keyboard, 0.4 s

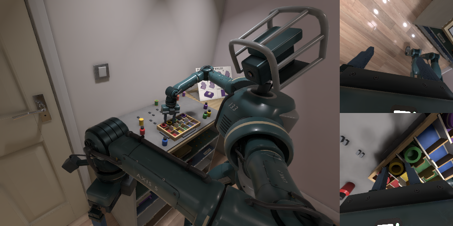R 43 596 893, 1 100 0, 96 -1 26, 44. L -95 404 228, 0 100 0, 28 0 96, 110. Base. Camera 650, 4 51 86, 100 -8 0

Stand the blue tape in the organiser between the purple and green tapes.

R> x4
